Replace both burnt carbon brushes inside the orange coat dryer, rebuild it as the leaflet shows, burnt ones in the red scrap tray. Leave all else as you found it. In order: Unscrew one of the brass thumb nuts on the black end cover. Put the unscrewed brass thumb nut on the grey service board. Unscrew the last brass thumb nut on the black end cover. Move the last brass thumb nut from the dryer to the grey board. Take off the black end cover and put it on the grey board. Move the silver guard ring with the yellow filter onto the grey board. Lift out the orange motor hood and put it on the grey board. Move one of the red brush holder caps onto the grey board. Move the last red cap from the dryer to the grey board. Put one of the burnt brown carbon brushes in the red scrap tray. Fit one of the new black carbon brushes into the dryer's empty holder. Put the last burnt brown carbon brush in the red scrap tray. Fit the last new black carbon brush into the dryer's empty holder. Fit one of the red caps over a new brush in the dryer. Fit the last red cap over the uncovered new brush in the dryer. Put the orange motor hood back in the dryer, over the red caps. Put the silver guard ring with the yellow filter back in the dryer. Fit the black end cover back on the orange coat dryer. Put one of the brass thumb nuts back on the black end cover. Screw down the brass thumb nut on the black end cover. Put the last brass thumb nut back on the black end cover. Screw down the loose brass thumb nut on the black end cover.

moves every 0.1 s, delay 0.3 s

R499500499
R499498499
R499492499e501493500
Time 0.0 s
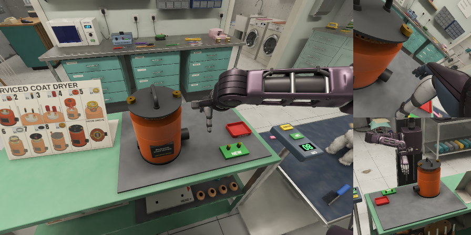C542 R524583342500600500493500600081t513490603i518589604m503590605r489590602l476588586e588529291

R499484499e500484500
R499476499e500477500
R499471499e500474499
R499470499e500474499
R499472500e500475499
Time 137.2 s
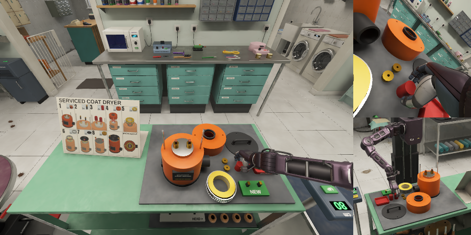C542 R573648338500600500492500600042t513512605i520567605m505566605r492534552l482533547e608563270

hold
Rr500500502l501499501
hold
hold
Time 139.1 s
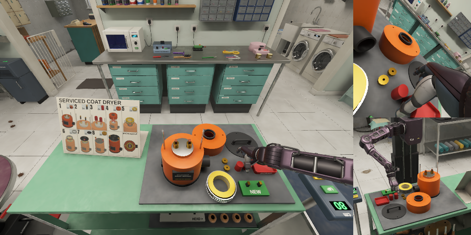C541 R574644338500600500491500600060t513490603i513588604m505536566r492534556l482533550e608562270

R494484501t500516501i500482502
R489469503500501499500i500484501
R485456504500501498500t500511500i500489500e502484499
R482449505500501497500t500513500i500489500
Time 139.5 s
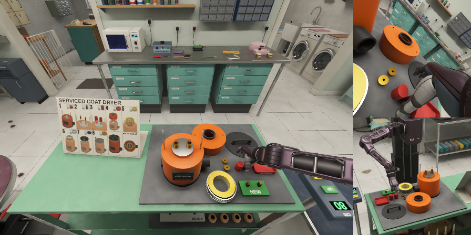C542 R572640339500600501492499600043t513501605i513576606m505537562r492534556l482533550e608561269

R480444506t500513500i500488500
R480444506499501498500t500511500i500489500
R480444506499501498500t500503499i500496499r500500499
R478445505500502497500t501511498i501488497m500500498r500500498l500501499
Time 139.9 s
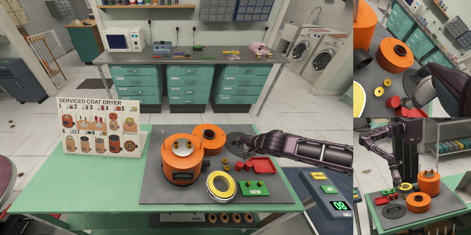C541 R567623341503600501493499600024t513514605i513564606m505537562r492534556l482533550e609555269

R474447504t500501500i500497500m500499500r499500500l500501500e490477515
R468451503500501498500t501509498i501489498m500500499r500500499l500500499e485474521
R460457501499501498500t499497501i499503501m500500501r500500501l500500501e480475527
R452466499499502497500t499498501i499505501e475473531
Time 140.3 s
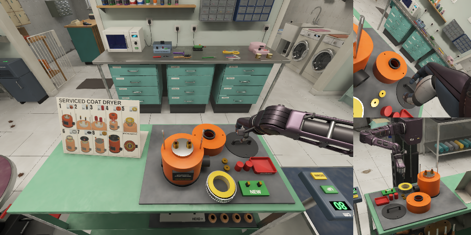C541 R557599343506600501495500600010t513523604i513554605m505536561r492534555l482533549e607548273

R446476497500502497500l500500501e465464534
R442485495e457456532
R441492493500501498500e451457530
R442500493500501498500e446463528
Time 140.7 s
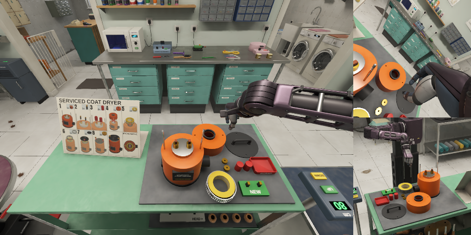C542 R539587343510600500497500600013t512521605i513557605m505537562r492534555l482533550e597537285

R450515495500501498500e449481528
R460529497500501498500e457500527
R473535498500501498500e468512524
R483530499500501499500e478514517
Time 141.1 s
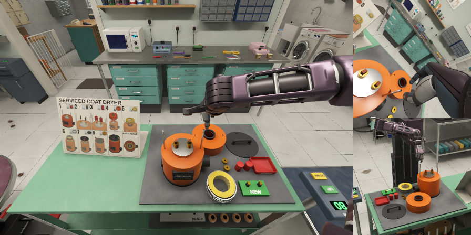C541 R519590341513599500499500600013t512521605i513557606m505537562r492534555l482533550e577523297

R491517499
hold
R498500498
hold
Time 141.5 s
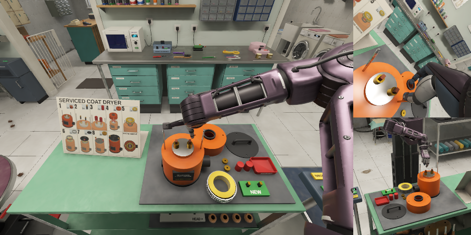C542 R513599340514599499500501600013t512521605i513557606m505537562r492534555l482533550e567527304

hold
hold
R500511499
R500523498
R500527498
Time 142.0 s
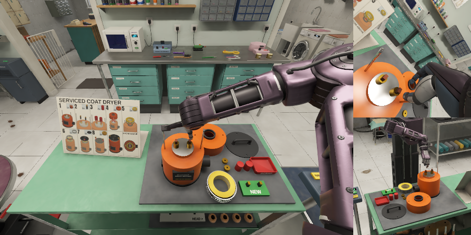C542 R512599340514599499500501600013t512521605i513557606m505537562r492534555l482533550e567527304

R499522499t500507500i500494500
R499514499
R499508499t500506500i500494500
Rt500506500i501494500
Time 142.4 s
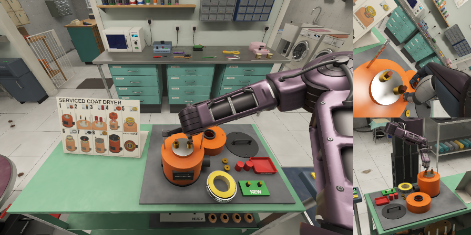C542 R513607340514599499500501600013t512521605i513557606m505537562r492534555l482533550e566533306

Rt500505500i501494500
Rt501503499i501496499
Rt501509496i501491496m500500499r500500499l500500499
Rt502514494i502486494m500500497r500500497l500500498
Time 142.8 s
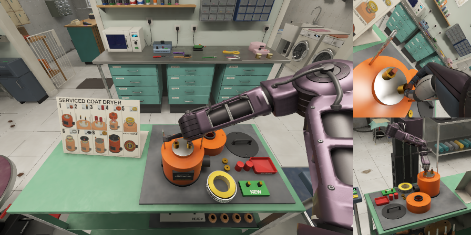C542 R513610340514599499500501600003t512528605i513551606m505537562r492534555l482533550e566534307

Rt502516494i503485494l501500498
Rm500500497l501500498
R499495499m500500497r500500498l501500498
R499487499i501485494r500500498
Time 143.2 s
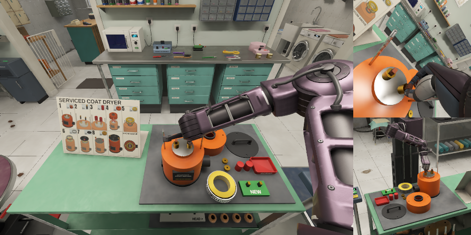C542 R513610340514599499500501600002t513529604i513550605m505537560r492534554l482533549e566534307

R498478499m500500497r500500498l500500498e502484494
R499473498e502481492
R499466498m500500498r500500498l500500498e504478490
R499456499m500500498r500500498e503469485
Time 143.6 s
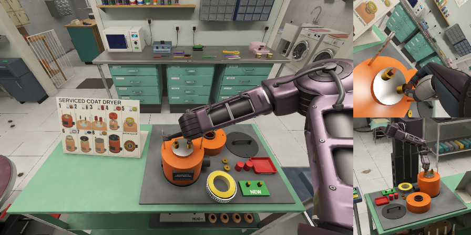C542 R513607340514599499500501600001t513529604i514549605m505537557r492533551l483533547e566531306

R506452500e507464479
R519455501e519471474
R536467503m500501499r500501499l500501499e534487472
R549483505e545504473
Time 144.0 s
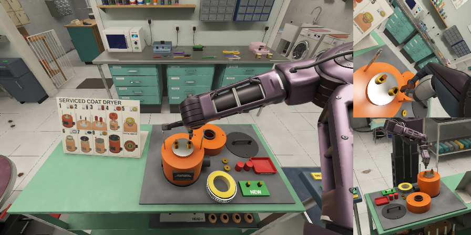C542 R513591340514599500500500600001t513529604i513549605m505537554r492533549l482533544e568520300

R557497505e550518474
R559505505e549524473
R558511504r499501499l500501499e543526472
R555517503501500499500e539530472
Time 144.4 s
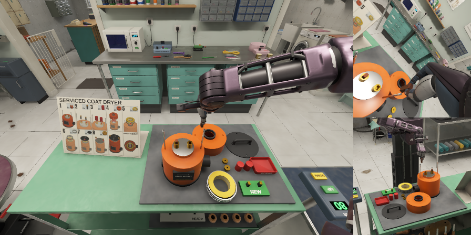C541 R528582342514599499500501600002t513529604i513549605m505538553r492534548l482534544e584520290

R552524501e536537473
R548530499e533545474
R546536498r500501500e528545474
R544540497e523541473
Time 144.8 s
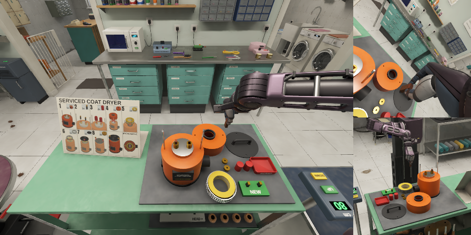C541 R550588343514599500500500600002t513529604i513549605m505538553r491535547l482535543e599532279

R542541497
R541541497
R541541497
R542542496
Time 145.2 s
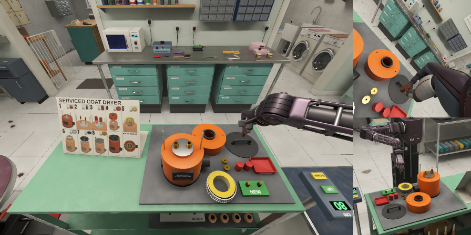C541 R568602343514599500500500600002t513529604i513549605m505538553r491536547l482535543e608547269

R542542497
R541542497
R541541497
R540540497
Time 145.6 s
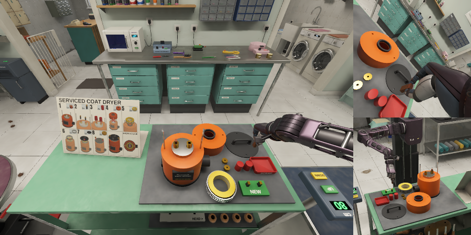C541 R585618342514599500500500600002t513529604i513549605m505538553r491536547l482535543e611554262

R536536497
R529529498
R519519498
R508508499e499507498
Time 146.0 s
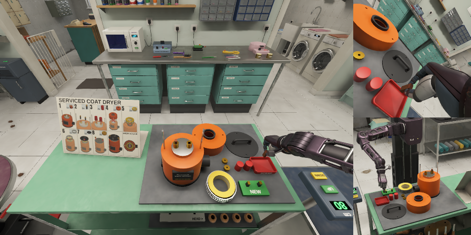C541 R602635341514599500500500600002t513529604i513549605m505538553r491536547l482535543e612557262

Re500506498
hold
hold
hold
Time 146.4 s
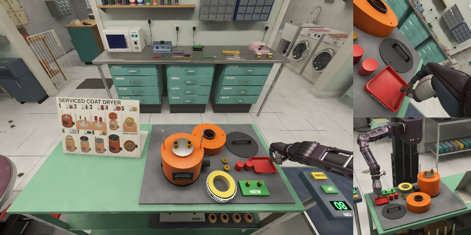C542 R608641340514599500500500600002t513529604i513549605m505538553r491536547l482535543e611560262

hold
hold
R499506499
R499513499
R499518500
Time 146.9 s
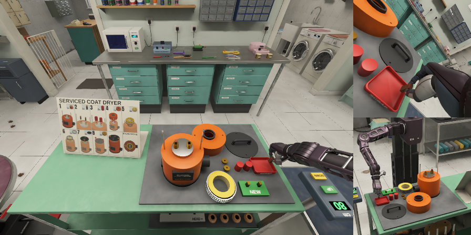C541 R608642340514599500500500600002t513529604i513549605m505538553r491536547l482535543e611560262

R499517500
R499516500
R499514499t501511497i502489496
R499510499t500504499i500496499
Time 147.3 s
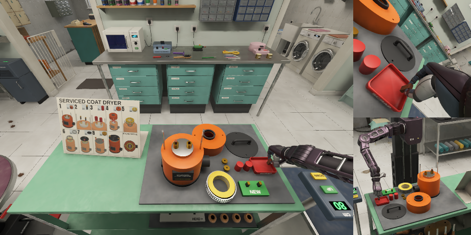C542 R608649340514599500500500600002t513529604i513549605m505538553r491536547l482535543e610562265

Rt500499500i500501500
R499501500t500497500i499503500
Rt500495500i499505500
Rt500494500i499507500m500499504r500500501l500499503
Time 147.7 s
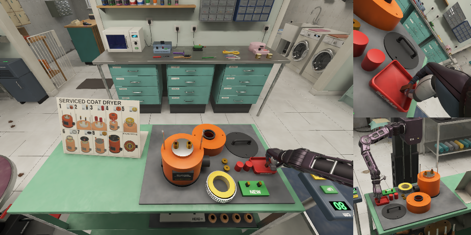C541 R608652340514599500500500600004t513527605i513551606m505538553r491536547l482535543e609564267

Ri500505500m500500504r500498505
Rt500498500m500500504r500499504l500498505
R499494499m500501503l500500503
R499482499m500498504r500500502l500500502
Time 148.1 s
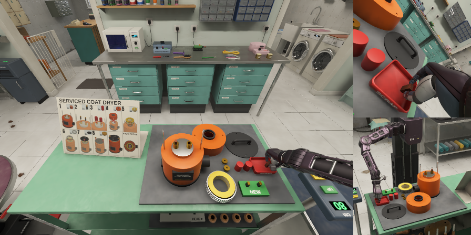C541 R608652340514599500500500600013t512522605i513557606m505538557r492534550l482534545e609564267

R496470496t500499500m500498504l501500501
R490466489m500499503r500500502l501500501
R482472480r500500502
R473487469l500500501
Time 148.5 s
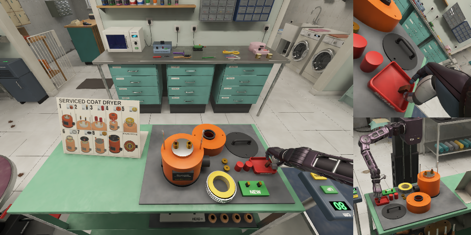C542 R608646340514599500500500600013t512521605i513558606m506536561r492534553l482534548e610562264

R467499463
R465505460r500500501
R467505463
R473504470
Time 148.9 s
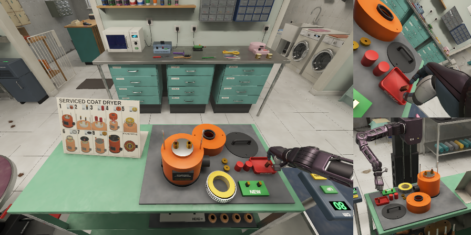C541 R599640329515599500500500600014t512521604i513558606m506536562r492534554l482533549e614560253

R481504479
R490502489
hold
hold
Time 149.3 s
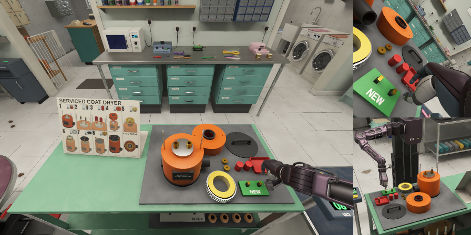C541 R588642317514599500500500600014t512521604i513558606m506536562r492534555l482533549e615560249

hold
hold
R498511500499499500500
R498522500
R498526500
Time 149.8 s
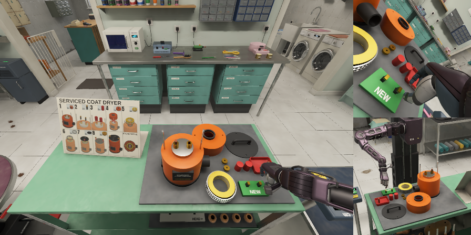C541 R588642316514599500500500600014t512521604i513558606m506536562r492534555l482533549e615560248

R499522500t500505500i500494500l500499501
R499514500
R499508500t500505500i500494500
Rt500505500i500494500
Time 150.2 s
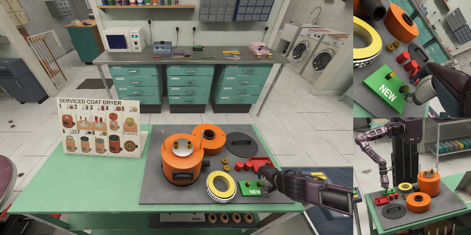C541 R588650316514599499499501600012t512522605i513557606m506536562r492534555l482533550e614562254

Rt500504500i501494500
Rt500505500i501493500
Rt501505499i501494498l501500499
Rt501511496i502489495m500500498r500500498l501501498
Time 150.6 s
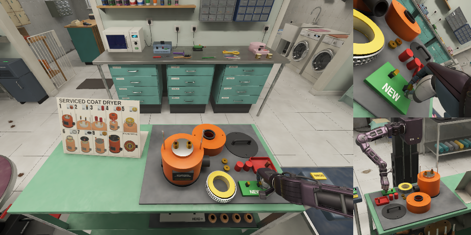C541 R588652317514599499499501600004t512527605i513550606m506536562r492534555l482532550e613563255

Rt502516494i503485493m500500497
Rr500500498l501500498
R499496499i502484494m500500497r500500498l500500498
R499490499t502515495r500500498
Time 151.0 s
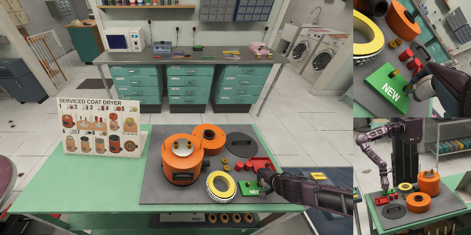C541 R588652317514599499499501600002t513528604i514549606m506536560r492534554l482533549e613563255

R499483500m500500497r500500498l500500498
R499478500
R496471502499500499500m500500497r500500498l500501498
R493461506498500498500
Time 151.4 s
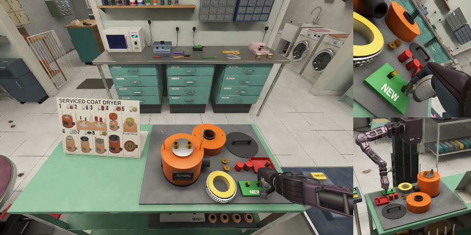C541 R588649316514599499499501600002t513528604i513548606m506537557r492534551l482533547e614561253

R486454513498500497500
R478454520498500497500m500501498r500501498l500501498
R473455525498500497500
R471456527497500497500
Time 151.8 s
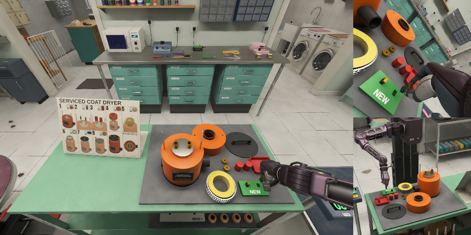C541 R585635319516599498499502600002t513528604i513548606m506537554r492534550l482534545e614559249

R470456527497500497500
R470456527498500497500r500501499
R471456527498500497500
R470456527498500497500
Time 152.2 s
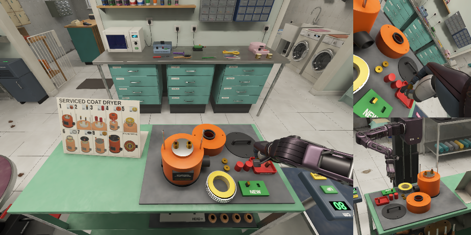C541 R574615330520598494499506600002t513528604i513548606m506538553r492535548l482535543e612558260

R469457527498500497500e478471540
R467458526498500497500e473458539
R465459522498501496500e469452535
R459463517498501496500e463453533
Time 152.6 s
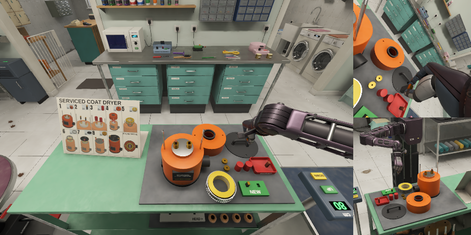C541 R564601339523597492499509600002t513528604i513548606m506538553r492536547l482535543e605552276

R452469511498500496500e457452530
R446477504498500496500e451452526
R443485497498500497500e447454521
R442492491498500497500e443457516
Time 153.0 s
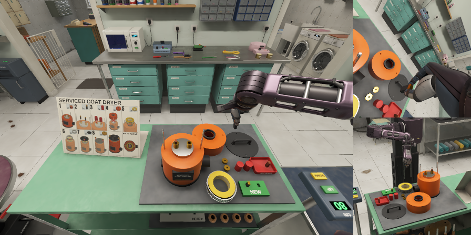C542 R549586347528595489501512599002t513528604i513548606m506538553r492536547l482535543e591532289

R442497487498500497500e438460512
R442501485498500497500e435466508
R449511488498500497500e442483510
R461528493498500497500e454503516
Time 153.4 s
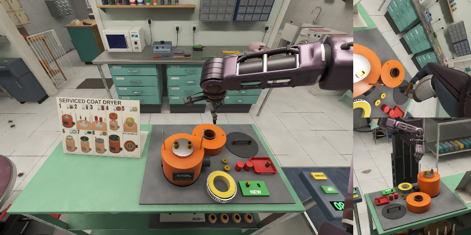C542 R527582344533593486501514599002t513528604i513548606m506538553r492536547l482535543e569515296

R476538498497500498500e469517519
R488538501498500498500e479520517
R495527501e488515511
R497513500
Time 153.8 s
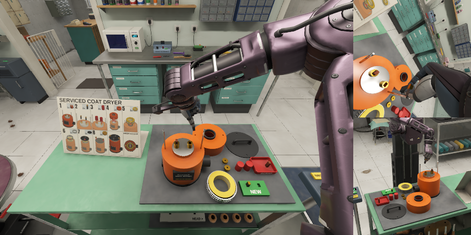C542 R511593342537591482503518598002t513528604i513548606m506538553r492536547l482535543e550513302

hold
hold
hold
R501505498502499500500
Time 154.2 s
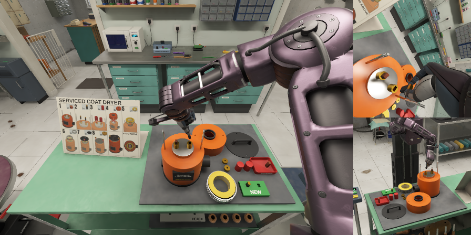C542 R510598342538591482503518598002t513528604i513548606m506538553r492536547l482535543e547517305

R502511497503498499500
R501514496
R499513497501499499500
R499511499
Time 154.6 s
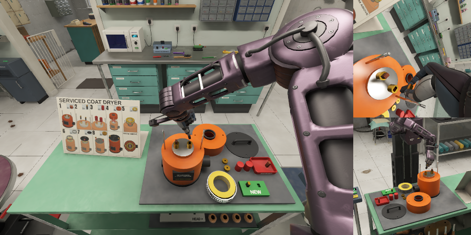C542 R511600342538591485501516599002t513528604i513548606m506538553r492536547l482535543e547518305

R499509500
R498506500
R497502501
R497501501
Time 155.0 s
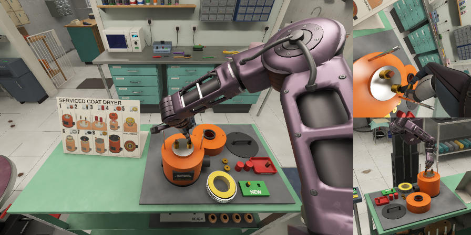C542 R511605342539591486501515599002t513528604i513548606m506538553r492536547l482535543e546521307

R498501500501500501500
R501501497504500506500
R505502496508500511500
R507502494510500514500
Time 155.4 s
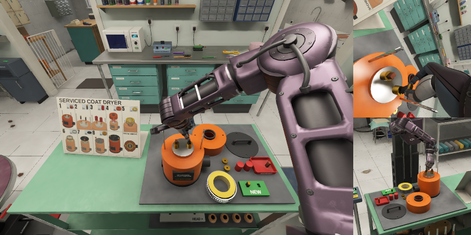C541 R510606342539591486501515599002t512528604i513548606m506538553r492536547l482535543e545522307

R507502494510500515500e536511497
R504501496507500510500e528512499
hold
R498500499501500501500
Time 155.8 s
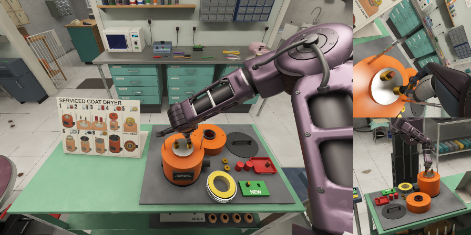C541 R512607341523597497499503600002t513528604i513548606m506538553r492536547l482535543e556523306

hold
hold
hold
hold
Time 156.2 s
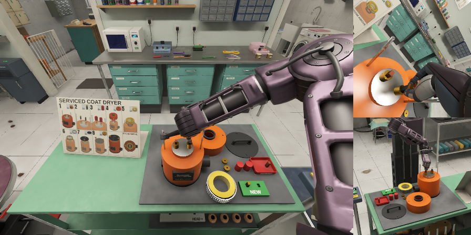C542 R512607341519598500499500600002t513528604i513548606m506538553r492536547l482535543e559525306

R500503498502500501500
R500506498503500503500
R501508498502500503500
R500507499t501512496i502488495
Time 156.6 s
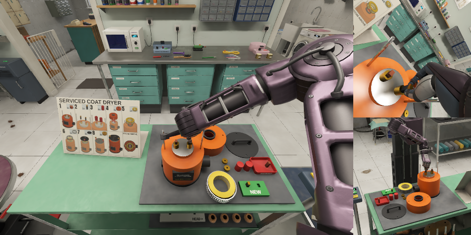C542 R512608340518598501499499600002t513528604i513548606m506538553r492536547l482535543e559525306

R499505499t501504499i501496499
R498503499t500499500i500501500
R499501499t500497500i500503500
Rt500495500i499505500
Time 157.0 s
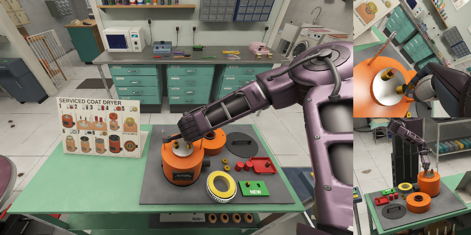C542 R512610340515599502499498600003t513528605i513549606m506538553r492536547l482535543e560528307

Rt500492500i499509499m500498503r500500503l500499503
Rt500496500i499506500m500499506r500499503
Rm500500505r500498506l500498505
Rt500501500m500500503l500500503
